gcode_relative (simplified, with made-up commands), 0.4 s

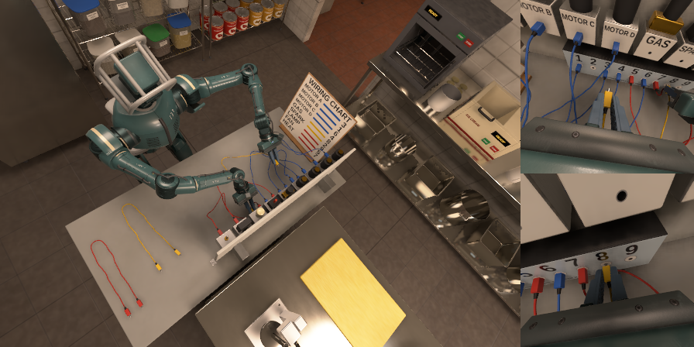R 645 60 72, 71 -13 -69, -18 -98 -1, 13. L 570 300 171, 72 -13 -68, -18 -98 0, 13. Base. Camera 724 -316 1267, -13 42 -90, 74 64 19

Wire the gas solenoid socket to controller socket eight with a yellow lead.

T1 G91 G1 X11.3 Y-2.4 Z0.3 A0.0 B-0.4 C0.0 S0.0
T2 G91 G1 X0.0 Y0.0 Z0.0 A0.0 B0.0 C0.0 S0.0
M100 (base) -0.3 0.1 0.0
